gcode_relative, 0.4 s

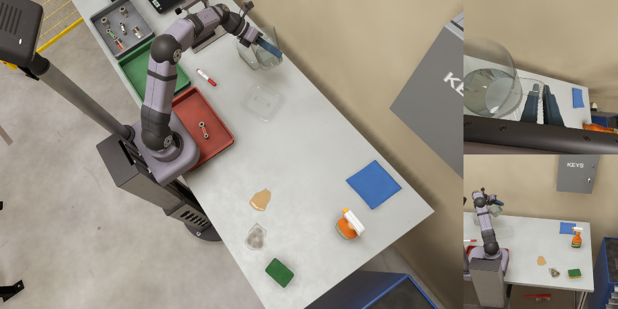R 626 61 250, 49 -56 -67, -10 -80 59, 10. Camera 169 -590 1292, 6 36 -93, 82 -55 -16

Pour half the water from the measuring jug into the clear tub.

G91 G1 X7.0 Y25.4 Z7.2 A-11.0 B1.2 C1.8 S0.0
